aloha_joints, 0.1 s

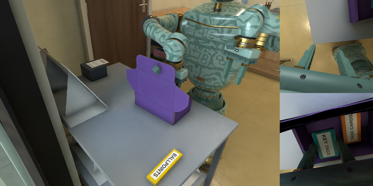R joints 114 -2 -97 62 134 -106 98, 582 43 98, 1 0 -100, -1 -100 0, 47. L joints 128 55 -89 119 144 -119 79, 472 234 197, 14 -1 -99, -44 -90 -5, 50. Torso joints 190. Base. Camera 1159 381 534, -62 -55 -55, -66 75 0
[2.232, 0.965, -1.560, 2.082, 2.508, -2.072, 1.371, 0.45, 1.998, -0.035, -1.688, 1.080, 2.347, -1.852, 1.704, 0.43, 0.190, 0.000, 0.000, 0.000]

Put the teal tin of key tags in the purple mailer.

[2.233, 0.965, -1.560, 2.082, 2.508, -2.072, 1.371, 0.45, 1.922, -0.031, -1.709, 1.102, 2.253, -1.778, 1.688, 0.41, 0.190, 0.000, 0.000, 0.000]
